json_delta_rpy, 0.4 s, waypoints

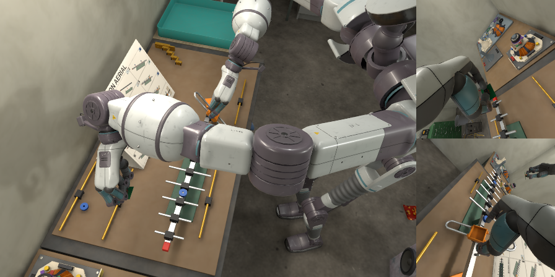R 544 -176 139, 30 -15 -94, 45 90 0, 42, tips 21 15 153, 22 101 154, 8 54 93. L 861 235 272, -33 10 -94, -28 -96 0, 4, tips 24 -39 134, 27 -71 136, 9 -56 79. Base. Camera 730 688 1119, -11 -58 -80, -99 13 5

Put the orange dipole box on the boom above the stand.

{"right": {"position": {"x": 1.0, "y": -0.5, "z": -7.6}, "rotation": {"roll": 2.4, "pitch": -1.1, "yaw": 0.4}, "grip": 0.32, "thumb": {"thumb_x": 0.0, "thumb_y": 4.0, "thumb_z": 0.0}, "index": {"index_x": 0.0, "index_y": -4.0, "index_z": 0.0}, "middle": {"middle_x": 0.0, "middle_y": 0.0, "middle_z": -0.5}}, "left": {"position": {"x": -0.1, "y": 0.0, "z": 0.2}, "grip": 0.00, "thumb": {"thumb_x": 0.8, "thumb_y": -6.1, "thumb_z": -3.0}, "index": {"index_x": 0.6, "index_y": 4.9, "index_z": -2.0}, "middle": {"middle_x": 0.0, "middle_y": -0.1, "middle_z": 0.0}}, "base": {"forward": 0.1, "left": 0.0, "turn_left": 0.0}}
